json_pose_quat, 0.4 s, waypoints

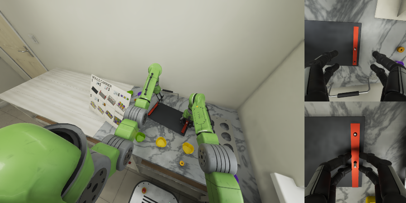R 590 -63 21, 1 0 -100, -18 -98 0, 15, tips 18 -15 146, 18 16 146, -18 15 146, -18 -16 146. L 648 219 123, 0 0 -100, 18 98 0, 81, tips 18 48 147, 18 -48 147, -18 -48 147, -18 48 147. Base. Head 21 46. Camera 111 30 687, 65 25 -72, 36 -93 0
{"right": {"position": [0.590, -0.063, 0.021], "rotation": [0.001, -0.996, 0.089, -0.005], "gripper": 0.015, "thumb": [0.018, -0.015, 0.146], "index": [0.018, 0.016, 0.146], "middle": [-0.018, 0.015, 0.146], "ring": [-0.018, -0.016, 0.146]}, "left": {"position": [0.648, 0.219, 0.123], "rotation": [0.001, 0.089, 0.996, 0.001], "gripper": 0.081, "thumb": [0.018, 0.048, 0.147], "index": [0.018, -0.048, 0.147], "middle": [-0.018, -0.048, 0.147], "ring": [-0.018, 0.048, 0.147]}, "base": [0.000, 0.000, 0.000], "head": [0.366, 0.797]}

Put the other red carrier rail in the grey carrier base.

{"right": {"position": [0.590, -0.064, 0.021], "rotation": [0.002, -0.996, 0.089, -0.005], "gripper": 0.022, "thumb": [0.018, -0.019, 0.146], "index": [0.018, 0.020, 0.146], "middle": [-0.018, 0.020, 0.146], "ring": [-0.018, -0.020, 0.146]}, "left": {"thumb": [0.018, 0.049, 0.147], "index": [0.018, -0.049, 0.147], "middle": [-0.018, -0.049, 0.147]}}
